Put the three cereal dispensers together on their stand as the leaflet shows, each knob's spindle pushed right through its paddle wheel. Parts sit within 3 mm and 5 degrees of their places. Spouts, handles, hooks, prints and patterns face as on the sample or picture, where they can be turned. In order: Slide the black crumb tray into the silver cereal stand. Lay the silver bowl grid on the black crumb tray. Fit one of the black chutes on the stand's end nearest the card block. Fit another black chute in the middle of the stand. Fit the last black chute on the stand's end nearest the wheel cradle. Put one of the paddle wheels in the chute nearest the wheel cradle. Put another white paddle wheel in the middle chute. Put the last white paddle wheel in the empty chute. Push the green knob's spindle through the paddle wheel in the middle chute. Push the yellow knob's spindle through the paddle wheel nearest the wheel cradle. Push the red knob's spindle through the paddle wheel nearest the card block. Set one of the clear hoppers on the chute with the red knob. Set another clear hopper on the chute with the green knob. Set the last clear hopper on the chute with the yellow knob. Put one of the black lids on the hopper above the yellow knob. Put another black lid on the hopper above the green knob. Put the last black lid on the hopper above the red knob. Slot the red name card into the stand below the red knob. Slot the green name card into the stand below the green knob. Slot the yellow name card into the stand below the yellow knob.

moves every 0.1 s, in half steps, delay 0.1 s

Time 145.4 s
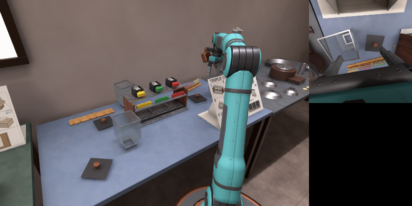C530 R607617552498600501425499434110

R561504528
R533500514500498497500
hold
hold
hold
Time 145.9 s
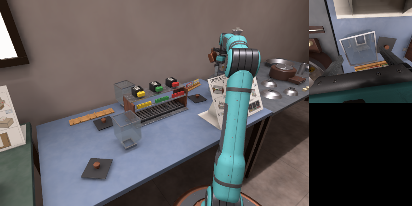C530 R619619558500600500427500432110

R500508497
R500520497
R499538499
R499548499
R498546496
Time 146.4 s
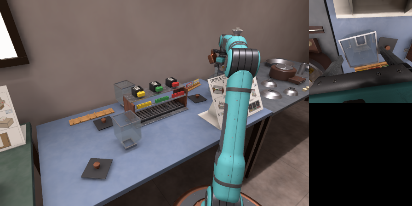C530 R619622558500600500427500432110

R500534497
R500518497
R500506497
hold
hold
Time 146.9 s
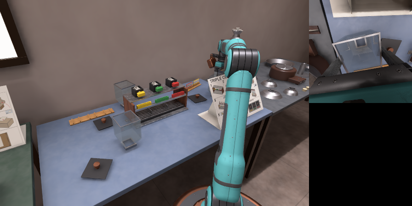C530 R619630558500600500427500432110

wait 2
R500496497500500500460
R500496497500500500460
R500496497500500500460
R500496497500500500490
R500496497500500500490
R500496497500500500490
R500492497
R500484497
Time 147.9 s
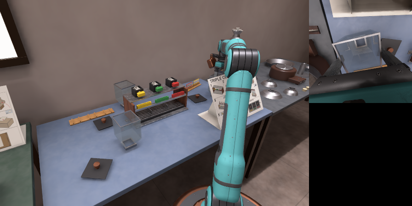C530 R619630558500600500427500432104

R491466495500496500500
R477444489500490500500
R454422482500480500500
R432404473500470500500
R413394465501462501500
